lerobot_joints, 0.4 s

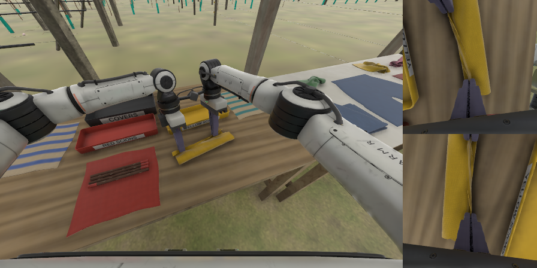R joints 84 -6 -90 30 -91 100 -81, 551 -59 23, -23 -11 -97, 86 44 -25, 2. L joints 84 25 -89 82 99 -89 -6, 458 80 34, -22 -12 -97, -86 -44 25, 2. Torso joints 355. Base. Head 0 49. Camera 148 0 471, 66 0 -75, 0 -100 0
{"right_j1.pos": 84.4, "right_j2.pos": -6.0, "right_j3.pos": -90.3, "right_j4.pos": 29.5, "right_j5.pos": -90.7, "right_j6.pos": 99.7, "right_j7.pos": -81.3, "right_grip.pos": 1, "left_j1.pos": 83.6, "left_j2.pos": 24.8, "left_j3.pos": -88.7, "left_j4.pos": 82.4, "left_j5.pos": 98.8, "left_j6.pos": -89.1, "left_j7.pos": -5.5, "left_grip.pos": 2, "t1.pos": 354.8, "forward.pos": 0.0, "left.pos": 0.0, "turn_left.pos": 0.0, "pan.pos": 0.0, "tilt.pos": 48.8}

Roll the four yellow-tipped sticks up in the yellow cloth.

{"right_j1.pos": 84.4, "right_j2.pos": -3.4, "right_j3.pos": -89.9, "right_j4.pos": 34.6, "right_j5.pos": -91.0, "right_j6.pos": 97.3, "right_j7.pos": -78.9, "right_grip.pos": 14, "left_j1.pos": 84.2, "left_j2.pos": 24.9, "left_j3.pos": -89.3, "left_j4.pos": 84.0, "left_j5.pos": 96.7, "left_j6.pos": -88.5, "left_j7.pos": -4.5, "left_grip.pos": 13, "t1.pos": 354.8, "forward.pos": 0.1, "left.pos": 0.1, "turn_left.pos": 0.0, "pan.pos": 0.1, "tilt.pos": 48.8}
